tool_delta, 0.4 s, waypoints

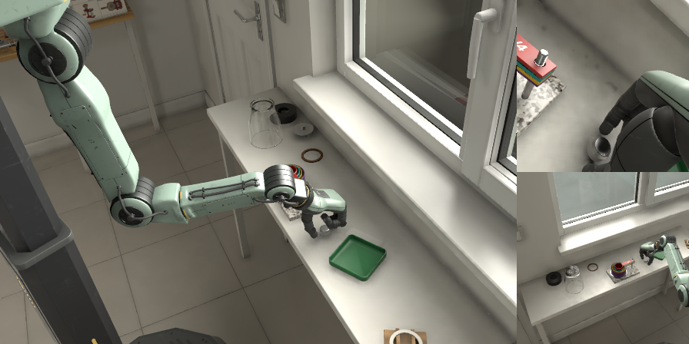R 59 1042 1022, 0 100 0, 89 0 45, 27, tips 20 24 148, 20 88 150, 8 53 89, -13 49 80. Base. Camera 1064, -7 63 77, 99 11 0

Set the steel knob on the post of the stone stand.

R498499500500501500488t500509501i501490500m500499500r500500500 B500500500
